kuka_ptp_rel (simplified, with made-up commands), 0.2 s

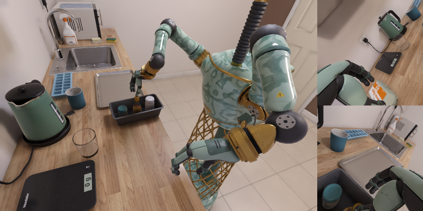R joints 132 24 52 108 -88 -86 155, 430 -163 143, 26 12 -96, 22 -97 -6, 36, tips 13 14 104, 17 62 106, 3 61 105. L joints 156 -9 -54 112 -95 65 70, 404 296 232, 24 -2 -97, -92 32 -23, 41, tips 13 -13 105, 18 -66 106, 3 -67 105. Torso joints 730. Camera 545 436 563, -29 -72 -64, -94 33 5

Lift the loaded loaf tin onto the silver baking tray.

R: PTP_REL {A1 -1.32, A2 5.88, A3 -0.36, A4 -1.41, A5 -2.31, A6 1.57, A7 -2.32}
R: GRIP(39.3)
R: SET_thumb({thumb_x -0.5, thumb_y 2.5, thumb_z 0.0})
L: PTP_REL {A1 0.45, A2 3.15, A3 3.50, A4 5.16, A5 5.27, A6 0.88, A7 -14.42}
L: GRIP(30.4)
L: SET_thumb({thumb_x 0.5, thumb_y -10.4, thumb_z -2.0})
L: SET_index({index_x 0.0, index_y 8.3, index_z -1.5})
L: SET_middle({middle_x 0.0, middle_y 5.3, middle_z -1.0})
